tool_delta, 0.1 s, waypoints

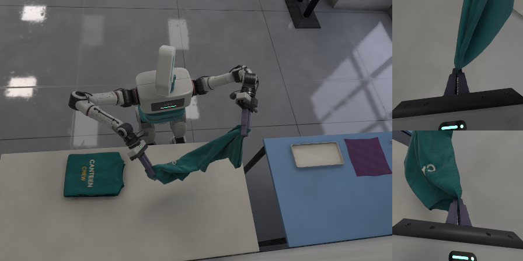R -59 1359 401, 55 50 -66, -26 -65 -71, 4. L 336 1024 491, -11 17 -98, 67 74 6, 3. Base. Camera 2587, 11 90 43, 99 -12 0

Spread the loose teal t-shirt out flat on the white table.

R503514487496497494496 L498519502497499491497
